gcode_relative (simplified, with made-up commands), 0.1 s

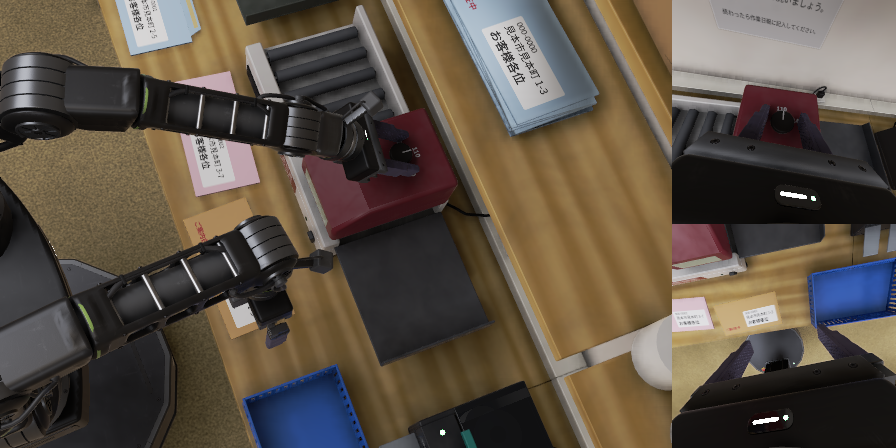R 434 -199 1067, 0 0 -100, 0 -100 0, 110. L 753 -52 1021, 73 -13 -67, -17 -98 1, 50. Camera 297 -461 2302, 22 25 -94, 90 -41 10

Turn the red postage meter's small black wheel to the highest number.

T1 G91 G1 X0.0 Y-0.4 Z-0.1
T2 G91 G1 X-0.4 Y-0.3 Z-0.3 A0.2 B-0.4 C3.4 S50.3
